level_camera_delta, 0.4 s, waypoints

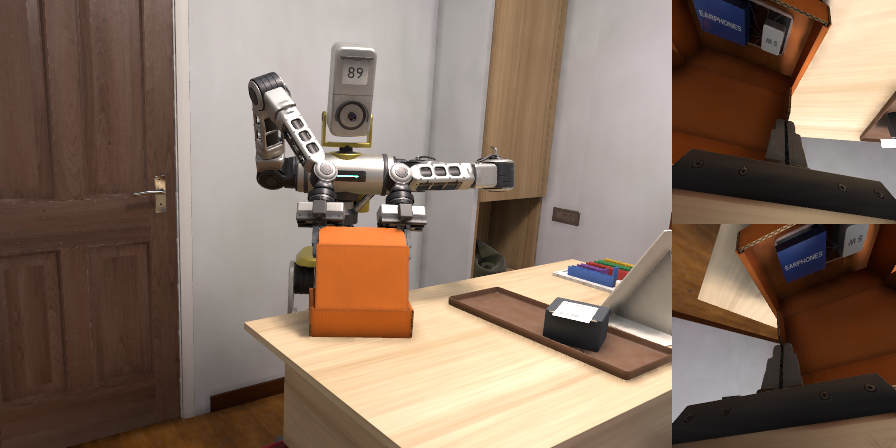R -29 327 1254, -2 79 -62, 100 -3 -7, 2. L 173 329 1262, 6 79 -61, 99 3 14, 2. Base. Camera 507, 1 20 98, 100 -4 0

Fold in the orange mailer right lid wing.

R497530525464500499498 L500528525464501498499 B500500500
